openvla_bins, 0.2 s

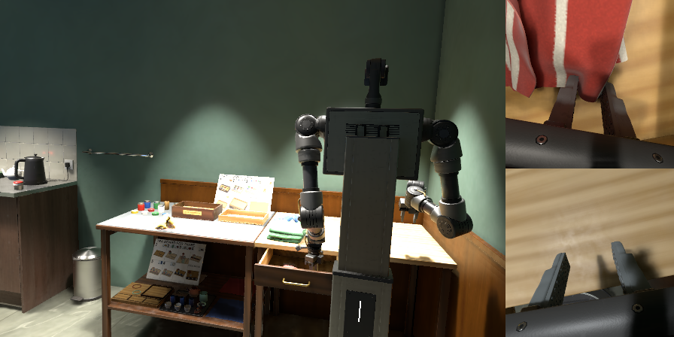R 801 263 1802, 9 83 56, 97 6 -24, 48. L 307 540 1767, -1 98 18, 60 -14 79, 26. Base. Camera 1423, 3 -99 -12

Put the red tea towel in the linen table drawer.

128 128 128 128 128 128 112 129 129 129 128 128 128 49 128 128 128
